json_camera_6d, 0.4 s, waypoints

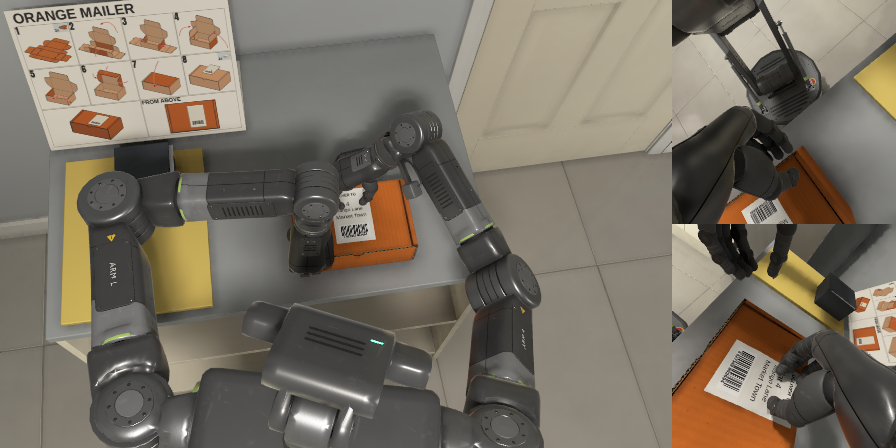R 30 -45 1289, -2 48 88, -100 7 -7, 35, tips 15 25 125, 21 67 125, 3 82 130, -12 68 122, -27 70 109. L -70 40 1192, -13 -8 99, 0 -100 -8, 18, tips 15 -30 124, 21 -64 125, 4 -64 125, -13 -64 122, -27 -66 109. Base. Camera 2048, 2 -42 -91
{"right": {"position": [0.030, -0.045, 1.289], "rotation": [0.095, 0.876, -0.472, -0.995, 0.072, -0.066], "gripper": 0.035, "thumb": [0.015, 0.025, 0.125], "index": [0.021, 0.067, 0.125], "middle": [0.003, 0.082, 0.130], "ring": [-0.012, 0.068, 0.122], "little": [-0.027, 0.070, 0.109]}, "left": {"position": [-0.070, 0.040, 1.192], "rotation": [-0.992, 0.006, -0.127, 0.005, -0.997, -0.078], "gripper": 0.018, "thumb": [0.015, -0.030, 0.124], "index": [0.021, -0.064, 0.125], "middle": [0.004, -0.064, 0.125], "ring": [-0.013, -0.064, 0.122], "little": [-0.027, -0.066, 0.109]}, "base": [0.000, 0.000, 0.000]}

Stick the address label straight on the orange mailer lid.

{"right": {"position": [0.033, -0.012, 1.290], "rotation": [0.095, 0.876, -0.473, -0.995, 0.074, -0.062], "gripper": 0.027, "thumb": [0.015, 0.025, 0.125], "index": [0.021, 0.067, 0.125], "middle": [0.004, 0.069, 0.126], "ring": [-0.012, 0.068, 0.122], "little": [-0.028, 0.070, 0.109]}, "left": {"position": [-0.132, 0.033, 1.178], "rotation": [-0.992, 0.004, -0.129, 0.003, -0.999, -0.053], "gripper": 0.019, "thumb": [0.015, -0.030, 0.124], "index": [0.021, -0.064, 0.125], "middle": [0.004, -0.064, 0.125], "ring": [-0.013, -0.064, 0.122], "little": [-0.027, -0.066, 0.109]}, "base": [0.000, 0.001, -0.001]}
